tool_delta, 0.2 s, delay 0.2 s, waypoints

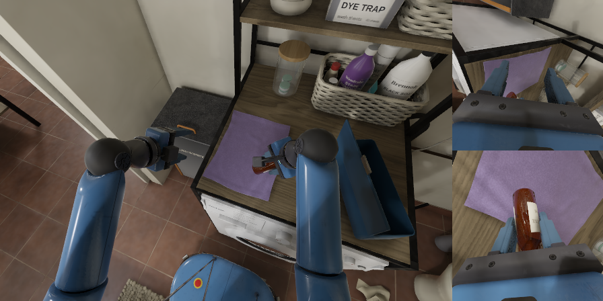R 106 554 266, -23 93 30, -35 -37 86, 41. L -148 481 296, 37 73 57, 27 -67 69, 64. Base. Camera 1555, -5 87 49, 100 5 0

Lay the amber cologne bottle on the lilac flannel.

R521508513500517528484 L500500499500500500500 B501500500
